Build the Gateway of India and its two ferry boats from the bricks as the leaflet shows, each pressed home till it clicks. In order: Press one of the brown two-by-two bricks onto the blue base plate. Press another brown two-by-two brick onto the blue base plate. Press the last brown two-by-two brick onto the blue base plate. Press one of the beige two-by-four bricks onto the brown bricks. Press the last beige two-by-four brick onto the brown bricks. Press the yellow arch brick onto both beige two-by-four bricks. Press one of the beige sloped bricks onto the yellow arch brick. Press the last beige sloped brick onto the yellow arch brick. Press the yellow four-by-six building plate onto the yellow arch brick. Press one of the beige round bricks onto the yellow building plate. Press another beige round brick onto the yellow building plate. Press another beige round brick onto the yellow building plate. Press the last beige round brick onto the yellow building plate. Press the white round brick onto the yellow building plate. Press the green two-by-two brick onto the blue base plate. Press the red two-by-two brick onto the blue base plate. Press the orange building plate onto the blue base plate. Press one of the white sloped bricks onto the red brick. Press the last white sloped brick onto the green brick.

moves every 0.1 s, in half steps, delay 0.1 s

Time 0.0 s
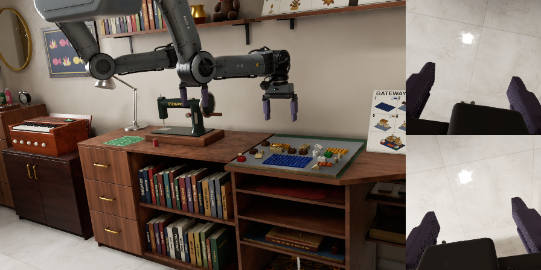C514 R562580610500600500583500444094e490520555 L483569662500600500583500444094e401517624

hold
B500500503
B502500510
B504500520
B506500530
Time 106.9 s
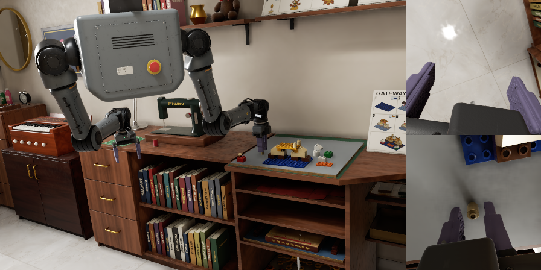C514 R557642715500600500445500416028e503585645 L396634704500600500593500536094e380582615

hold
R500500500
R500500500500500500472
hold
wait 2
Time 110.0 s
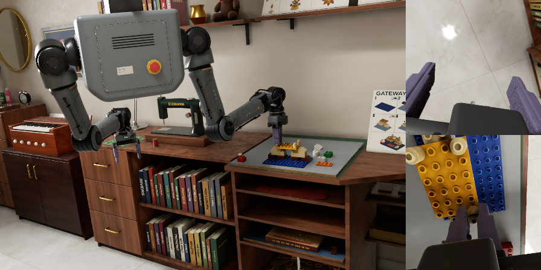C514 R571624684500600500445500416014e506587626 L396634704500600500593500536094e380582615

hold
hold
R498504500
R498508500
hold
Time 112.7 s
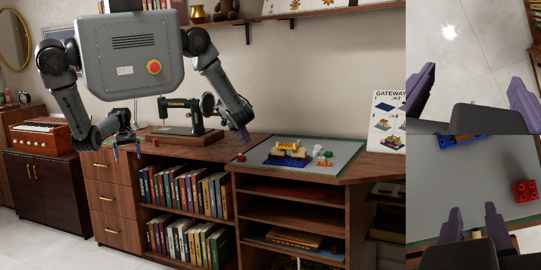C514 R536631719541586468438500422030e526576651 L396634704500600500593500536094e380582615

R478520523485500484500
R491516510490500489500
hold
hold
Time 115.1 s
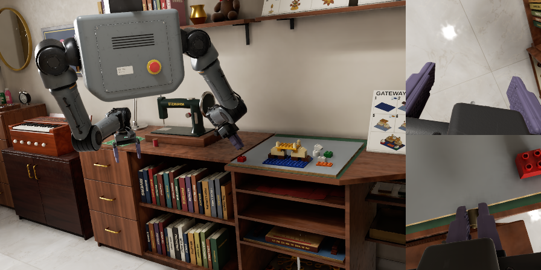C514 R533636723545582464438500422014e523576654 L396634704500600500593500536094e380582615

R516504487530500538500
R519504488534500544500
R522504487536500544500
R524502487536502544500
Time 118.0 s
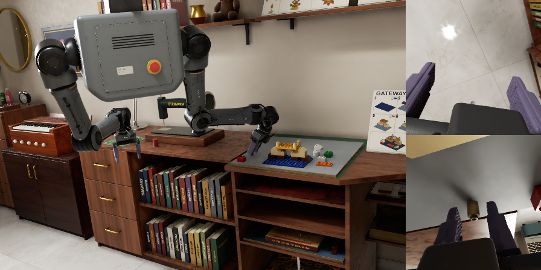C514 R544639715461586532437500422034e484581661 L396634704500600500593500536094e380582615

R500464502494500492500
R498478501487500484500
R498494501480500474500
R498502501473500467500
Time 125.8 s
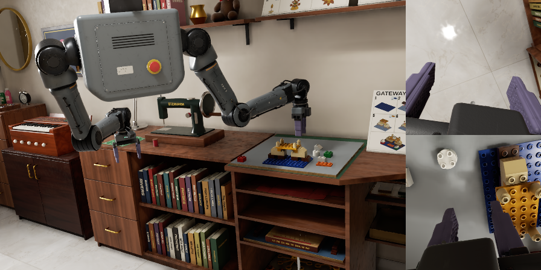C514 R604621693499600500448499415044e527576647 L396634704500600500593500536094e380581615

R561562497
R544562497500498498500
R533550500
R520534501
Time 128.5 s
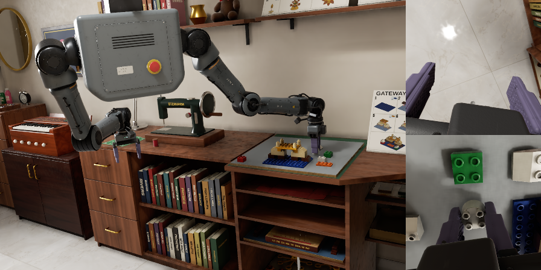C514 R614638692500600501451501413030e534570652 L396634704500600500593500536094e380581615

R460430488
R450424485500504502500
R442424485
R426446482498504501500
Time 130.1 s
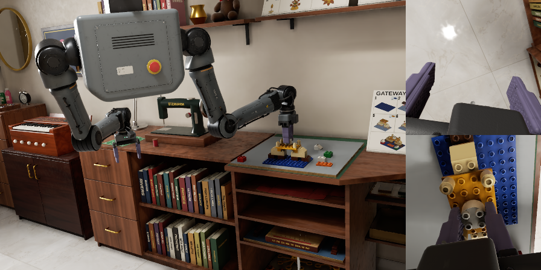C514 R582623683500600500445500416030e509586634 L396634704500600500593500536094e380582615

hold
R500502500
R500506500
R500508500
R500508500
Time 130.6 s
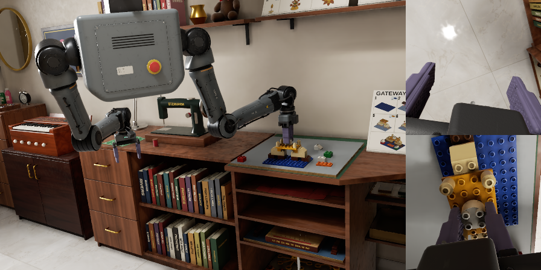C514 R582624683500600500445500416030e508586634 L396634704500600500593500536094e380582615

R500510500
R500514500
R500518500
R500520500
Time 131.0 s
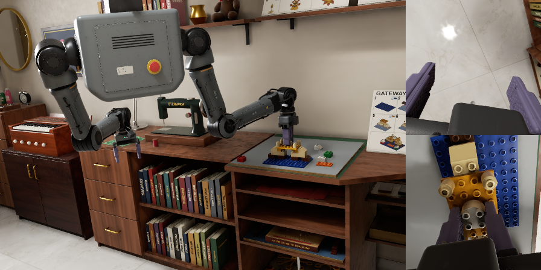C514 R582625683500600500445500416030e508586634 L396634704500600500593500536094e380581615

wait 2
R500510500
R500502500500500500510
R500500500500500500508
hold
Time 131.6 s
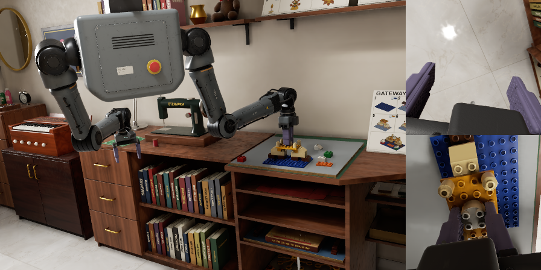C514 R583625683500600500446500416030e509586634 L396634704500600500593500536094e380582615

hold
hold
hold
R500496500
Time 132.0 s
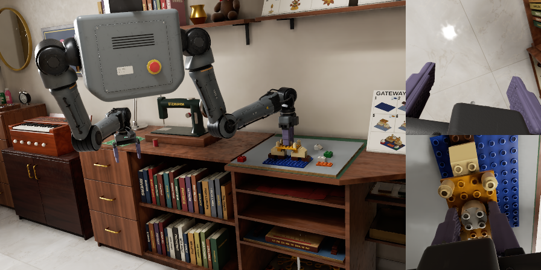C514 R583625683500600500445500416038e508586634 L396634704500600500593500536094e380582615

R502476500
R508458500500500500506
R531458501500502500500
R555468501500504500500
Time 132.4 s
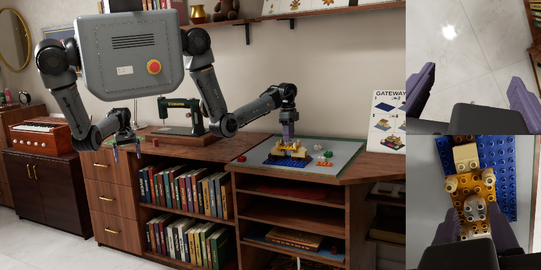C514 R585618683500600500445500417042e512584635 L396634704500600500593500536094e380582615

R582484502500504500500
R598500502500504500500
R600522502500504500500
R594544503500504500500
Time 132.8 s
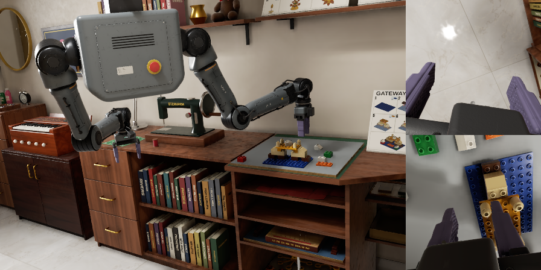C514 R606618684499600500442499418044e527577643 L396634704500600500593500536094e380582615

R588556501500504498500
R582560502500504498500
R568554500
R549544500500502498500
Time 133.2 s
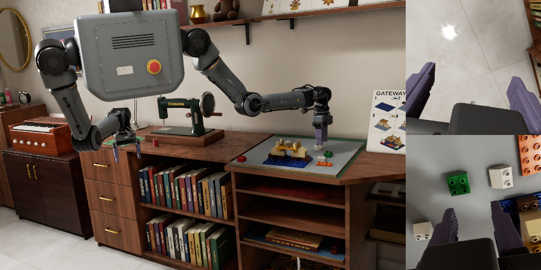C514 R623630684499600500440499420044e541566650 L396634704500600500593500536094e380582615

R529536501
R510526500
R502514500
hold
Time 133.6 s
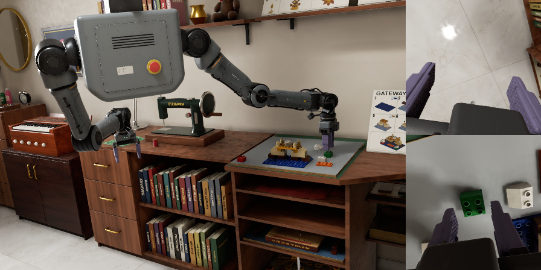C514 R627636684499600500439500420044e545561652 L396634704500600500593500536094e380582615

hold
hold
R500514500
R500528500500498500500
R502530500
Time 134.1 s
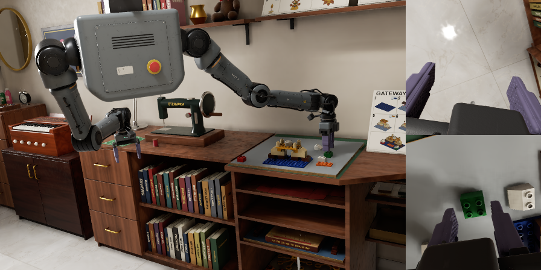C514 R627638684499600500440500420044e546560653 L396634704500600500593500536094e380582615

R502526500
R500514500
hold
hold
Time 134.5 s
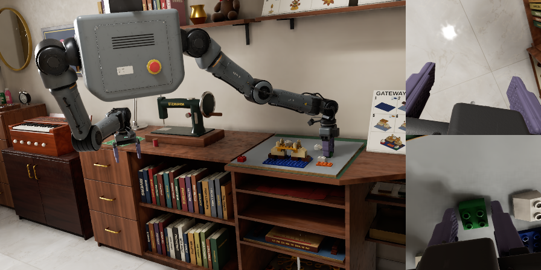C514 R627643684500600500440500420044e548558653 L396634704500600500593500536094e380582615

R500502498500500500460
R500500498500500500460
R500500500500500500460
hold
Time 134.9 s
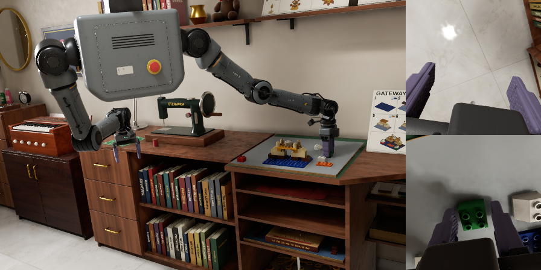C514 R627643684500600500440500420039e548558653 L396634704500600500593500536094e380582615

R500500500500500500468
hold
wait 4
R500496500 L500496500
R500482500e499486498 L500482500e500482500
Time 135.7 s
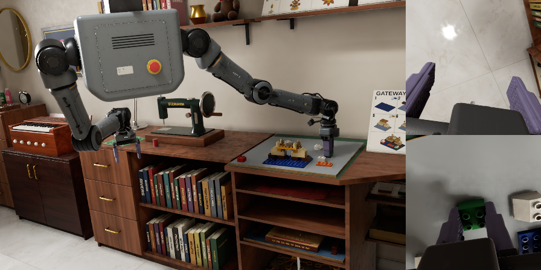C514 R627642684500600500440500420030e548558653 L396633704500600500593500536094e380582615

R500466500e499468498 L500466500e500464500
R501454502e499462498 L501456502e500458500
R500450502e494468499 L502452500e500460500
R500456500e496464499 L500456500e500460500
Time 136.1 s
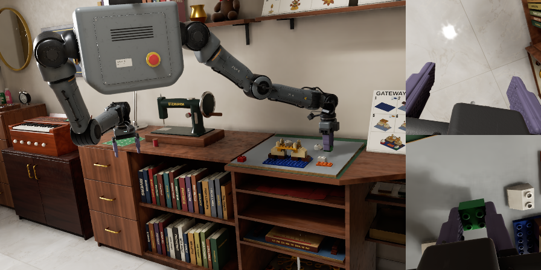C514 R627633684500600500440500420030e547551652 L396624704500600500593500536094e380573615

R498466500e502458500 L498466500e500460500
R500478500e505456503 L498478500e500462500
Re503474503 Le500480500
hold
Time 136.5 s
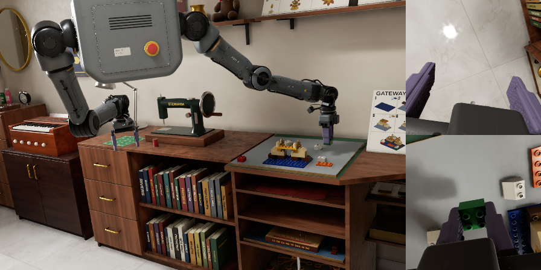C514 R627628684500600500440500420030e548543653 L396619704500600500593500536094e380566615

L500500498
hold
hold
R481494487
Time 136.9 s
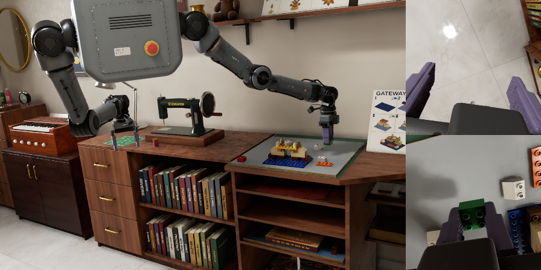C514 R627628684500600500440500420030e548543653 L396619704500600500593500536094e380567615

R458492471500498500500
R433494454500496500500
R423490446500496500500
R419488443
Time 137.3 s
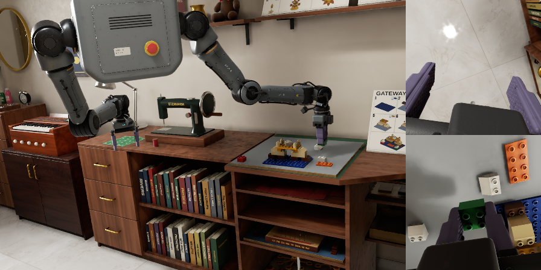C514 R615625675500600501442501419030e530560644 L396619704500600500593500536094e380567615

R418490442500496502500
R417496444
R421502445498496501500
R435514455
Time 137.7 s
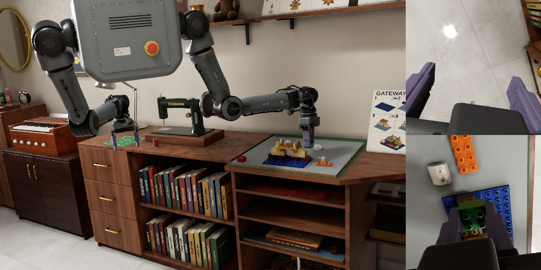C514 R597624663500600500444500417030e511570634 L396619704500600500593500536094e380567615

R454524468500498500500
R477536484
R491544494
R500544500
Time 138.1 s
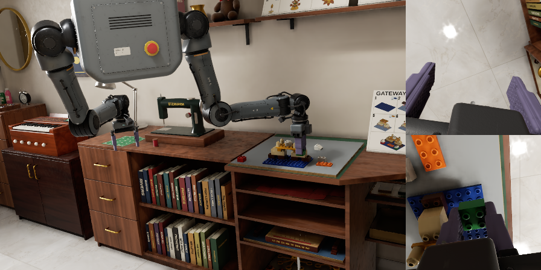C514 R590632659500600500445500416030e504572632 L396619704500600500593500536094e380567615

R502540500
R500528500
R500514500
R500506500
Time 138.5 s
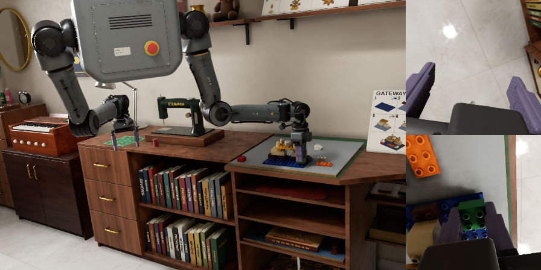C514 R590638659500600500445500417030e505572633 L396619704500600500593500536094e380567615

hold
R500500500
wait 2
R500502500
R500506500
R500508500
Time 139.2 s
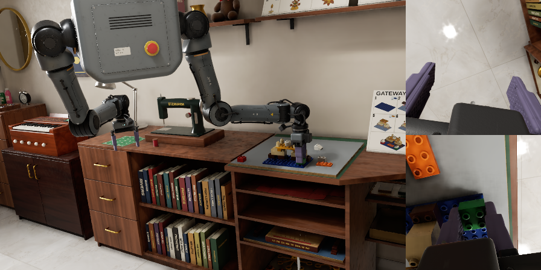C514 R590639659500600500445500417030e505572633 L396619704500600500593500536094e380567615

R500508500
R500510500
R500510500
R500514500
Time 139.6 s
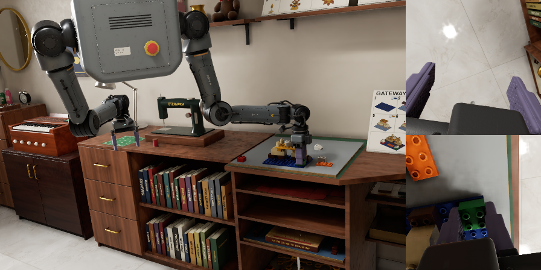C514 R590641659500600500445500417030e505572633 L396619704500600500593500536094e380567615

R498518500
R498514500
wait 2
R500506500
R500500500500500500510
R500498500500500500508
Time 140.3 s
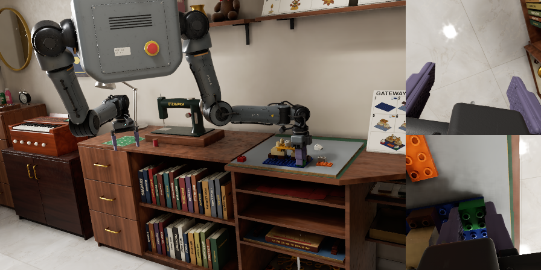C514 R590641659500600500445500417030e505572633 L396619704500600500593500536094e380567615

hold
hold
hold
hold
R500496500
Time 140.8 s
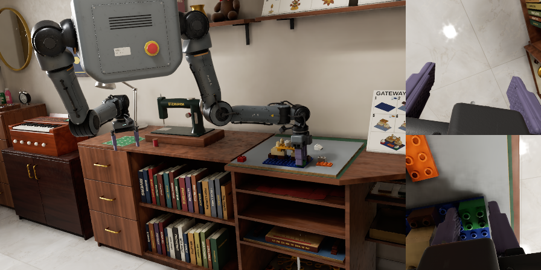C514 R591641659500600500445500417038e505572633 L396619704500600500593500536094e380567615

R500478500
R500458500500500500506
R500446500
R500440500
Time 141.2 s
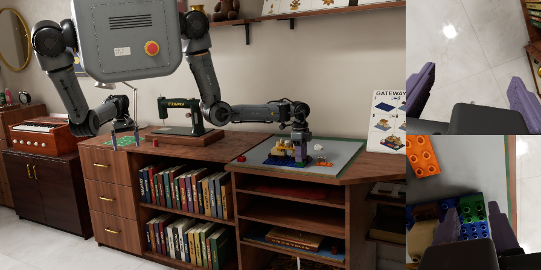C514 R590634659500600500445500417038e504572632 L396619704500600500593500536094e380567615

R500440500
R495444503
R476460515
R453476530
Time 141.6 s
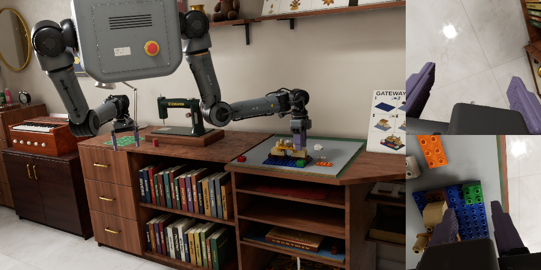C514 R589621659500600500445500417044e503572629 L396619704500600500593500536094e380567615

R430492542500502500500
R415498551
R410502554e451502484
R410502554500502502500
